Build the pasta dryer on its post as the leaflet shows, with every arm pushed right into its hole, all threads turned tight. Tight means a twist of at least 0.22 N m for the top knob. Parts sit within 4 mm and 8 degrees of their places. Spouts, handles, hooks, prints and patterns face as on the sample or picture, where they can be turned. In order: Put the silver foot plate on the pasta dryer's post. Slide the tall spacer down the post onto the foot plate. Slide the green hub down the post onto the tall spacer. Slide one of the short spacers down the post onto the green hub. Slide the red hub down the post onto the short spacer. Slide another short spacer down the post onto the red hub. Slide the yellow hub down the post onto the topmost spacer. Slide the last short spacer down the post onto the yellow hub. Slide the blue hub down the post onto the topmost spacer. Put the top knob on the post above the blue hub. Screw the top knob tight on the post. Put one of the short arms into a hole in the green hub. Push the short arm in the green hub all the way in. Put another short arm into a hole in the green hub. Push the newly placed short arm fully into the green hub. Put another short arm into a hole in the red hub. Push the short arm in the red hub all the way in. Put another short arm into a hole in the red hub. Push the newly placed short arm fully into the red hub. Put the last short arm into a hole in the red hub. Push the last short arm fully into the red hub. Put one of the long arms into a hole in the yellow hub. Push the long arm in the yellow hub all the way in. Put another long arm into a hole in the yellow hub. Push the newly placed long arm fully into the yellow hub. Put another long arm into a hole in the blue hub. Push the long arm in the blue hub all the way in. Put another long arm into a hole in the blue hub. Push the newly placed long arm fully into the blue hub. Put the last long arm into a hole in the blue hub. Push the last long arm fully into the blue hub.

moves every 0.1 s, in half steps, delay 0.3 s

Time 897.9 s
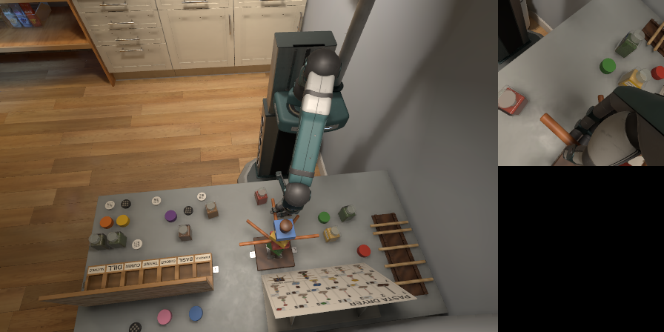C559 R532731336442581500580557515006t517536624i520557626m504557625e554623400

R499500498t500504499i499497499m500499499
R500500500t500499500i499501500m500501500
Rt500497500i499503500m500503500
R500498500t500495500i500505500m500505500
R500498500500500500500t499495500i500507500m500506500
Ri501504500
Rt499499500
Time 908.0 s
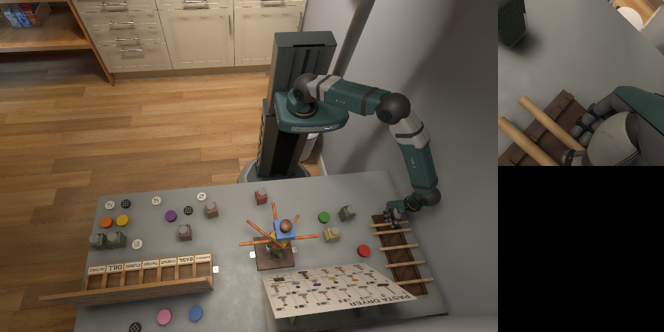C559 R660772341502584446487554583017t516530624i521563626m504562625e620656395

Rt500505500i500494500m500496501
R500502500t500505500i500494500m500495500
Rt500503499i500497499m500499499
Rt501510496i499494497m500498498
Rt502517493i499490495m500496497
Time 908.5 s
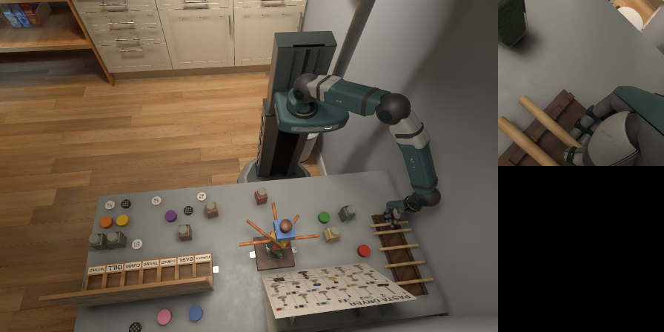C559 R660773341502584446487554583010t515534625i521559626m504559625e620657395

Rt502519493i499489495
Rt502517494m500495498
hold
hold
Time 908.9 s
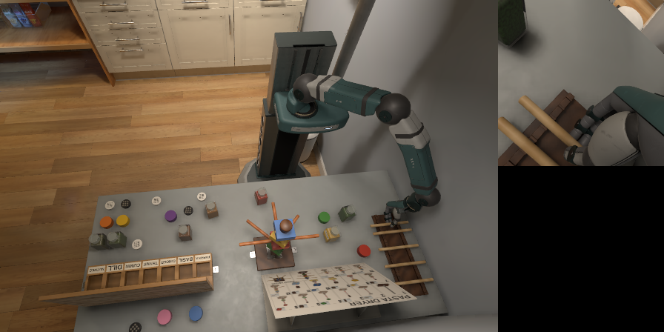C559 R660773341502584445488554583007t515536624i521558625m504558625e620657395

R500480500
R497458497500502500500
R484446491498512501500
R469448482498522501500
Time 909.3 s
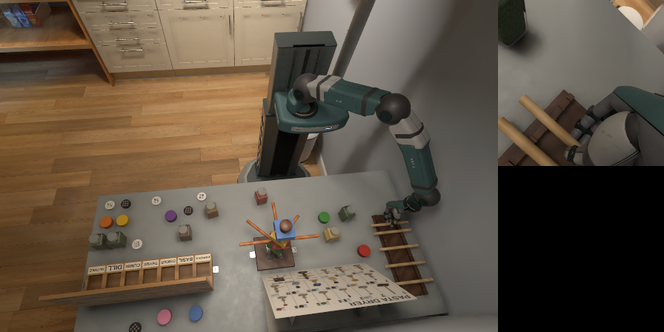C559 R660773341502584446487554583007t515536624i521557625m504558625e620657395

R455452472498530501500
R447456469498534501500
R444456466498538501500
R444456466499540503500
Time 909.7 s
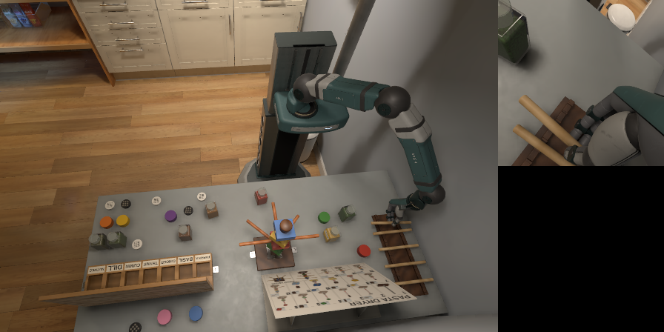C559 R657763339497583445494555583007t515536624i521557625m504558625e616650396

R444456466499540503500
R443456464498540501500
R443456464498538501500
R443458464499538503500
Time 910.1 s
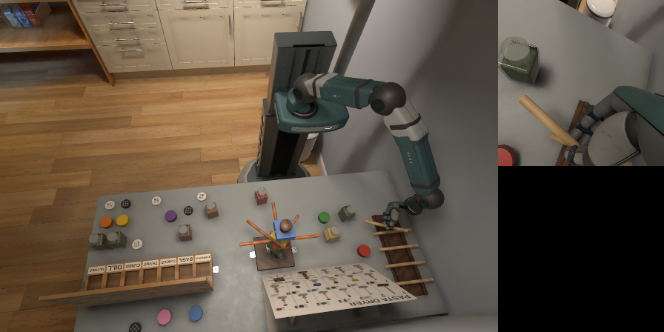C559 R644753331480583447518556581007t515536624i521557625m504558625e609645394

R446458465499540503500
R444458466499540503500
R444456466498540501500
R442458467498538501500
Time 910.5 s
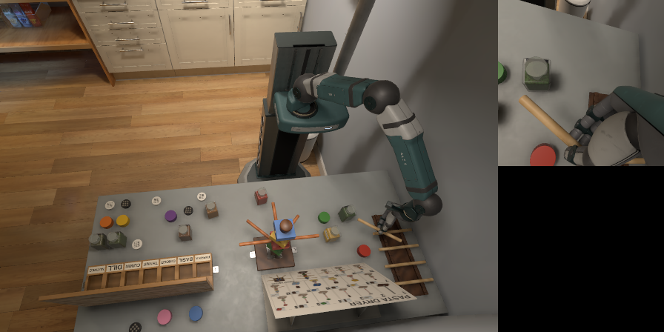C559 R631744324466582454539557572007t515536624i521557625m504558625e602641392

R442460473498538501500
R440464478499540503500
R439466485499540503500
R438470490498538501500
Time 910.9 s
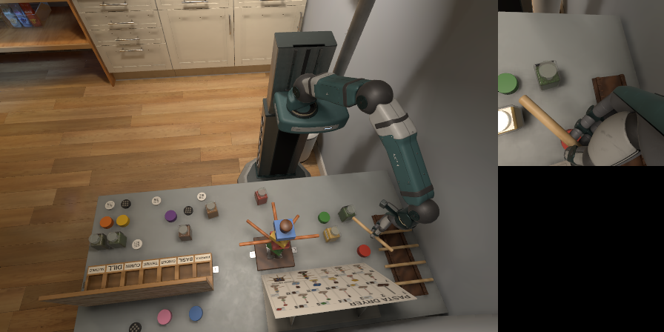C559 R621737318455581463555558560007t515536624i521557625m504558625e596639390

R437472498498538501500
R438476505499540503500
R437478509501540502500
R437482514501540502500
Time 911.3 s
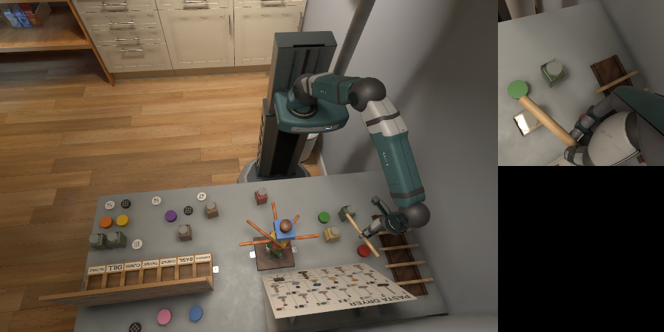C559 R606729315445580478570559539007t515536624i521557625m504558625e589637389

R436484518499538503500
R435484521498538501500t501517494
R434484523499538503500
R436486523499540503500
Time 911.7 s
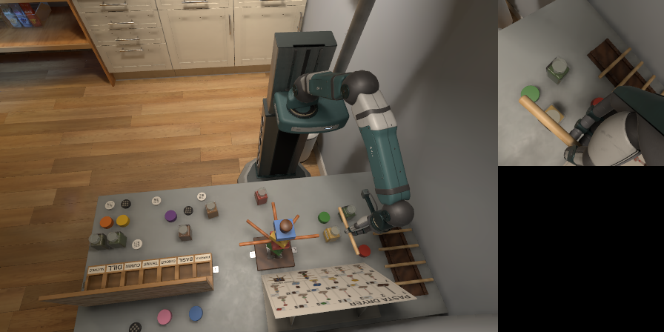C559 R594725318440579492577560521007t515536624i521557625m504558625e582632391

R438486522501540502500
R438486522501540502500
R438486522499538503500
R438488522499538503500
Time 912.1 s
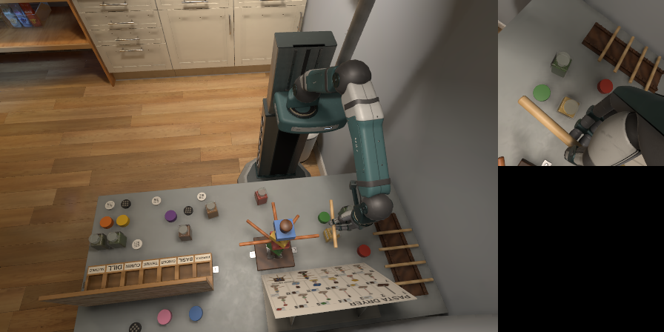C559 R579722323439579510579561495007t514536624i521557625m504558625e575627395

R438486522499540503500
R440488521501540502500
R443488520501536502500
R451490519501532502500
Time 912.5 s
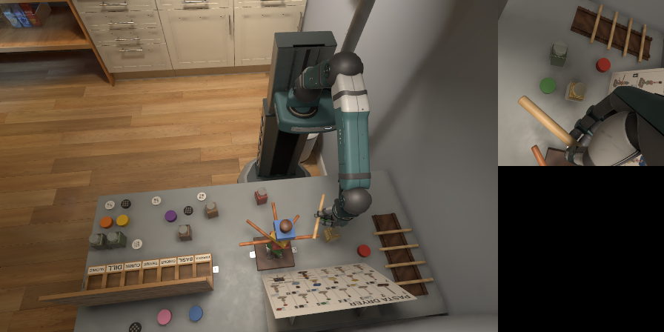C559 R566719329444578526574562474007t514536624i521557625m504558625e569623399

R461490515498524501500
R472494511498518501500
R485496506500510500500
hold
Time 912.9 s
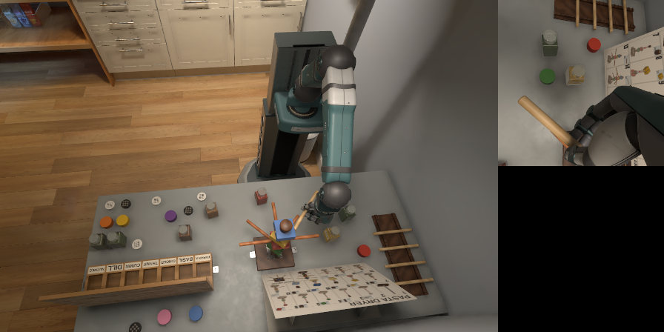C559 R556717333452578540565562456007t514536624i521557625m504558625e564620402

hold
hold
R497502497498496501500
R492504495496492500500
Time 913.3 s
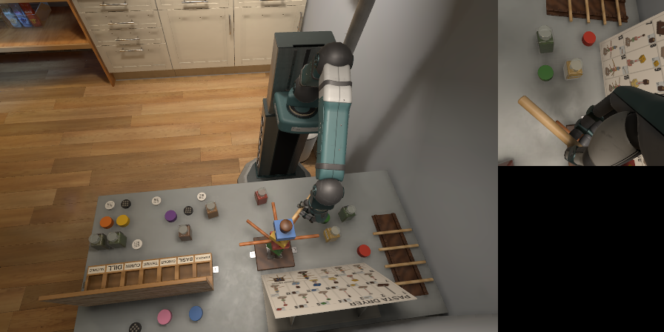C559 R553716334454578542562562452007t514536624i521557625m504558625e562620403

R488502492
R487500488
R492500490
hold
hold
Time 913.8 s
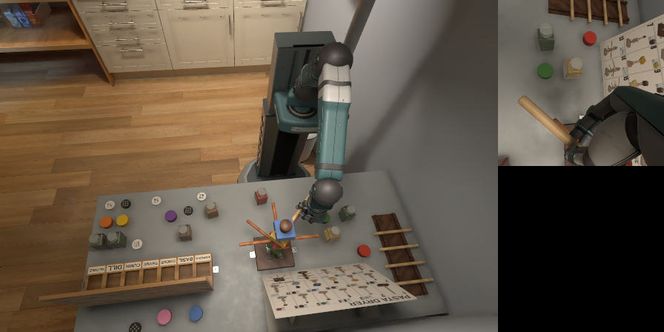C559 R551716333453579539563562453007t514536624i521557625m504558625e562620403

hold
R497500497
R495500493
R495500493
hold
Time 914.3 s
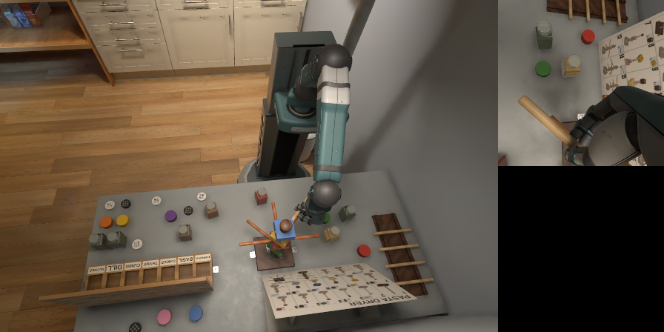C559 R550716332453579539563561453007t514536624i521557625m504558625e561620402

hold
hold
R496500495
R495500491
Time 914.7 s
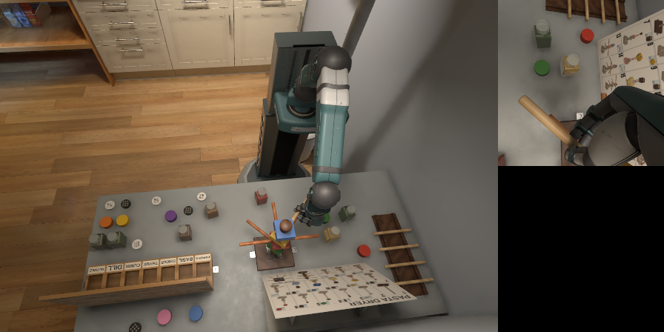C559 R550717331453579539563561453007t514536624i521557625m504558625e561621402

R495500493
hold
hold
hold
Rt501509498i500495499m500497499
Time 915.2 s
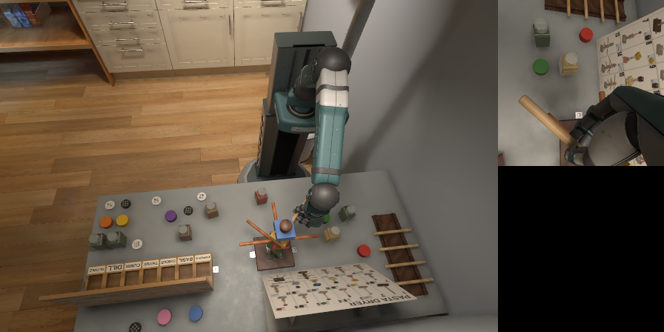C559 R549717330453579539563561453007t514536624i521557625m504558625e561622401

R501500502t499500500i500499500m500499500
Rt500498500i500502500m500502500
Rt500496500i500504500m500504500
Ri500504500m500504500
Ri500503500m500503500
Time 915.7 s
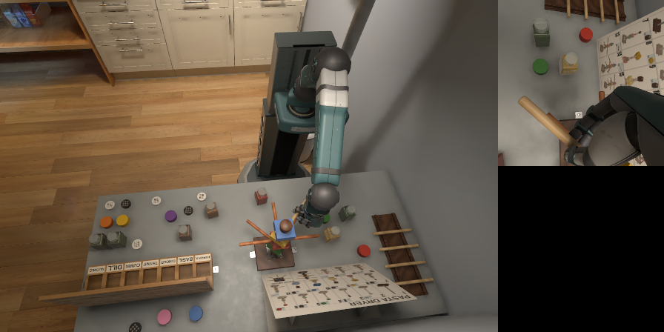C559 R549717330453579539563561453009t514534624i521558625m504558625e561622401

Rt501498500i500502500m500502500
Ri500502500m500502500
R501500502
R512500515t500499500
R522498530t500499500
R535496547498500501500
